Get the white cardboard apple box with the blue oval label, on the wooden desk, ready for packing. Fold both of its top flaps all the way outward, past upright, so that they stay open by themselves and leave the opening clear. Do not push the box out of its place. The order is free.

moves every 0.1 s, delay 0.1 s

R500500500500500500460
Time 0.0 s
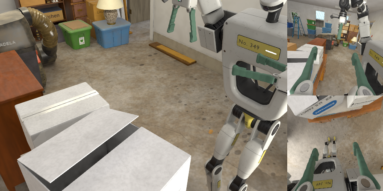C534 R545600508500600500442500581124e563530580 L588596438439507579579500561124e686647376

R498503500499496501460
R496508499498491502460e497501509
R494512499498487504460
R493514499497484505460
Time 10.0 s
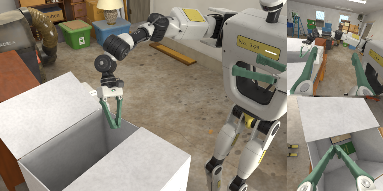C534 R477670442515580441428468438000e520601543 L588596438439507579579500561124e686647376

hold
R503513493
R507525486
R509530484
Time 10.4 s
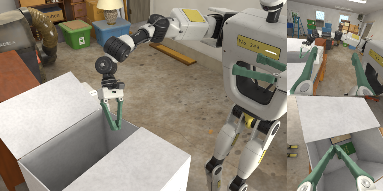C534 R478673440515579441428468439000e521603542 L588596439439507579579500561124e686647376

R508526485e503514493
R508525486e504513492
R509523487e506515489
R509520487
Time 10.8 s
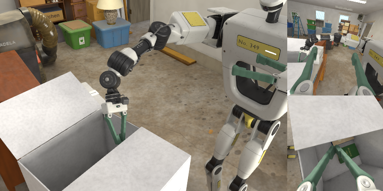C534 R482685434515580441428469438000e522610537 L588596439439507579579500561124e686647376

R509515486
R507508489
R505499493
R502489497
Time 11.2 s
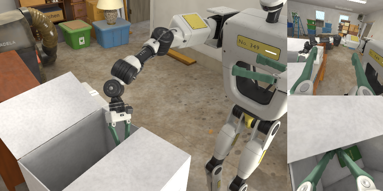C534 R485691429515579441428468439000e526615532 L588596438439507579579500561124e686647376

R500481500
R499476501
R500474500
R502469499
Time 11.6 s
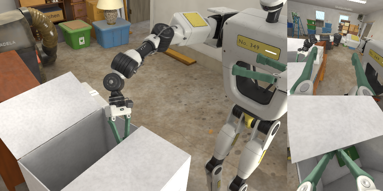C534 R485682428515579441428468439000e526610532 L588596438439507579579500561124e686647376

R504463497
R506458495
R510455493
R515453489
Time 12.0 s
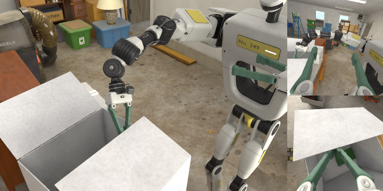C534 R487665427515579441428468439000e527601532 L588596438439507579579500561124e686647376

R519454485500500500500
R524456481499500500500
R527459478498500499500
R531464475497501498500
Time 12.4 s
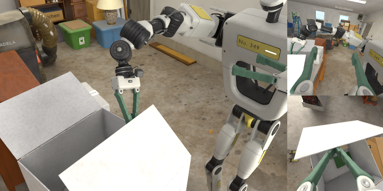C534 R496645419515579440428467439000e533590527 L588596438439507579579500561124e686647376

R534469473496501498500
R538475471495501497500
R541482470494502497500
R544490471493502496500
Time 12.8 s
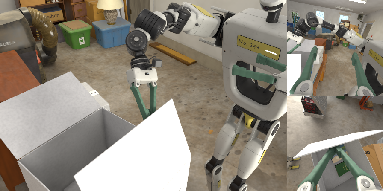C534 R512632407516574435425466443000e540585523 L588596438439507579579500561124e686647376

R545494472492502496500e490507507
R545498472492502496500e491511505
R546501472492502496500
R546508473492502495500
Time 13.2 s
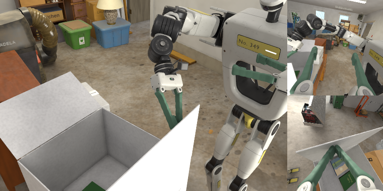C534 R532630394517566427421465449000e537587524 L588596439439507579579500561124e687647376

R546510473491502496500
R543518475492502496500
R541523476493502496500
R537528478493502496500e504530489
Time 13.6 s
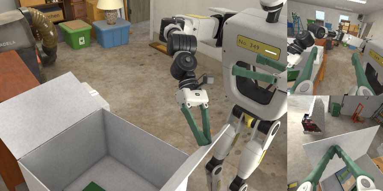C534 R551636383518556419417464456000e536598521 L588596438439507579579500561124e686647376

R532531480493502497500
R524529484495501498500
R517524489497500498500
R508513494498500499500
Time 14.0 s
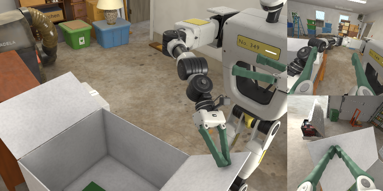C534 R564649374519548415415464461000e539610516 L588596438439507579579500561124e686647376

R502505498
hold
hold
R495489510504498499540
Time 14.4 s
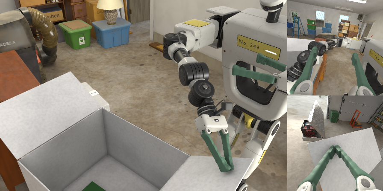C534 R565651373519547414415464462000e540614515 L588596438439507579579500561124e686647376

R491478520508495499540
R491474532511492499540
R495479542514491498540
R497481548515490497540e493464515
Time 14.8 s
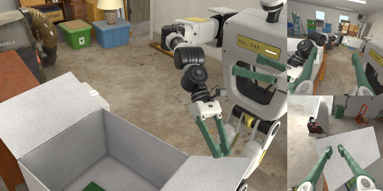C534 R562643384527557422418471451028e537605518 L588596438439507579579500561124e686647376

R500486549515489497540
R501490549515490497540
R503492547515490498540
R504494540513491498540
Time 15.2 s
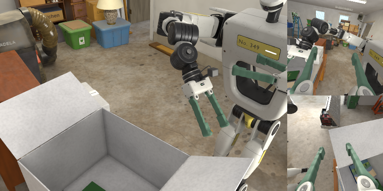C534 R562637405539570440425487435085e534592526 L588596438439507579579500561124e686647376

R503496531510493498531
R502498517
R500500506
hold
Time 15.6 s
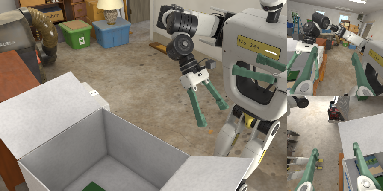C534 R564635416545575451430495428124e534586528 L588596439439507579579500561124e686647376

R500500500501500500500
hold
hold
hold
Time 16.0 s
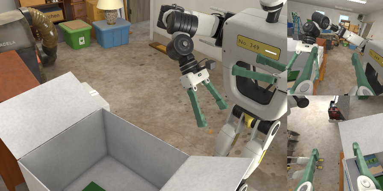C534 R564635416545575452430496428124e535586528 L588596438439507579579500561124e686647376

hold
hold
hold
hold
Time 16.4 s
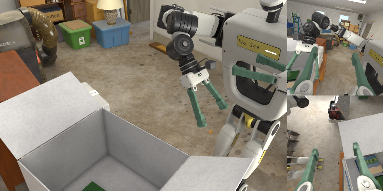C534 R564635416545576452430496428124e535586528 L588596438439507579579500561124e686647376

hold
hold
hold
hold
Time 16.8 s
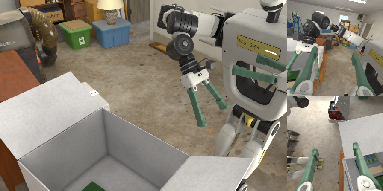C534 R564635416545576452430496428124e535586528 L588596438439507579579500561124e686647376

done
